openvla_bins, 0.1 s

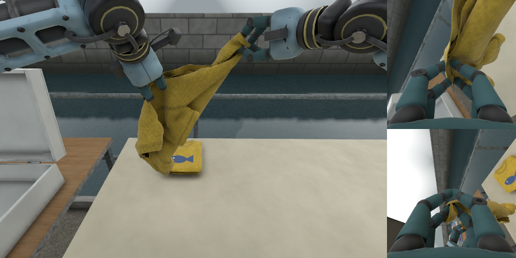R 123 -197 417, -50 -25 83, 11 93 34, 0, tips 19 -3 131, 19 6 133, -19 8 134, -19 -6 132. L -101 -103 437, 0 22 98, 54 82 -19, 0, tips 20 4 132, 19 -11 132, -19 -3 131, -19 12 130. Base. Head 0 32. Camera 615, 0 -85 -53

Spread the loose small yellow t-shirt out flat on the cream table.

130 130 128 129 121 125 0 128 128 128 128 128 128 128 128 128 128 128 128 125 124 126 126 132 138 0 128 128 128 128 128 128 128 128 128 128 128 128 128 128 128 128 128
